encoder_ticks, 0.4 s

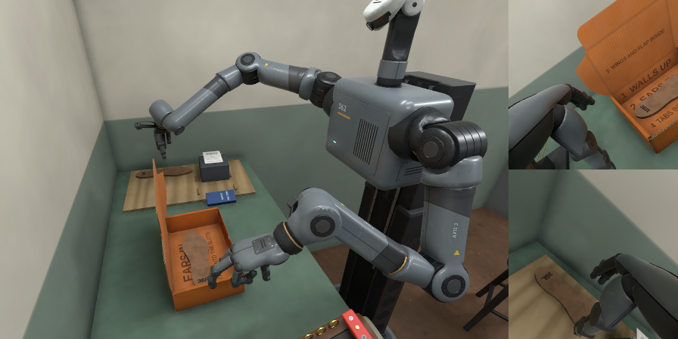R joints 89 69 -116 75 77 -72 118, 635 -529 997, -1 0 -100, 3 -100 0, 76, tips 17 0 124, 28 93 125, 6 93 124, -13 41 66. L joints -1 21 -14 132 11 -76 22, 522 192 1004, 20 -12 -97, -97 9 -21, 96, tips 16 13 122, 29 -105 124, 6 -107 124, -13 -40 67. Torso joints 718. Base. Camera 642 586 1495, -31 -82 -48, -94 34 2
3057,2831,729,2902,2925,1229,3389,76,17,0,124,28,93,125,6,93,124,-13,41,66,2041,2289,1891,3555,2173,1180,2304,96,16,13,122,29,-105,124,6,-107,124,-13,-40,67,718,0,0,2048

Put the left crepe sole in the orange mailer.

3037,2773,719,2768,2986,1221,3377,76,17,0,124,28,93,125,6,93,124,-13,41,66,2040,2289,1891,3556,2174,1180,2304,96,17,12,123,29,-107,124,6,-107,125,-13,-40,66,718,0,0,2048
